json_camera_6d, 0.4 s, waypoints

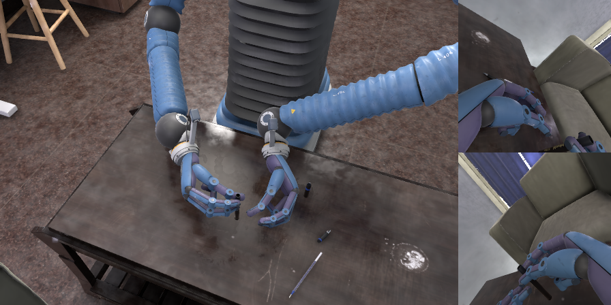R 13 100 802, 89 43 -17, -44 71 -55, 6, tips 15 30 144, 24 51 143, 7 52 143, -10 36 58. L 63 136 828, -61 70 -37, -78 -61 12, 15, tips 15 -27 144, 23 -57 142, 6 -57 142, -9 -31 70. Camera 807, 0 -64 -77
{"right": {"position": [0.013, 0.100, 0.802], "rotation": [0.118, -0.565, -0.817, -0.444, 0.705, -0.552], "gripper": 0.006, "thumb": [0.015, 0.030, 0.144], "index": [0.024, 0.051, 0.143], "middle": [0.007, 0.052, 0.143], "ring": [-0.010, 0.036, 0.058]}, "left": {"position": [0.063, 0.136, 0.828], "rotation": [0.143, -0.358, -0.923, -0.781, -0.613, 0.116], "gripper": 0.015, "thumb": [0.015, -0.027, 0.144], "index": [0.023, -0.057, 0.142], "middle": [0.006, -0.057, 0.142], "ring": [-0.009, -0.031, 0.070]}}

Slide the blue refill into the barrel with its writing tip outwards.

{"right": {"position": [0.013, 0.117, 0.822], "rotation": [0.118, -0.565, -0.817, -0.444, 0.706, -0.552], "gripper": 0.000, "thumb": [0.018, 0.048, 0.142], "index": [0.022, 0.042, 0.139], "middle": [0.006, 0.043, 0.138], "ring": [-0.010, 0.036, 0.058]}, "left": {"position": [0.084, 0.167, 0.814], "rotation": [0.364, -0.048, -0.930, -0.852, -0.420, -0.312], "gripper": 0.016, "thumb": [0.015, -0.026, 0.144], "index": [0.023, -0.058, 0.142], "middle": [0.006, -0.057, 0.142], "ring": [-0.008, -0.031, 0.070]}}
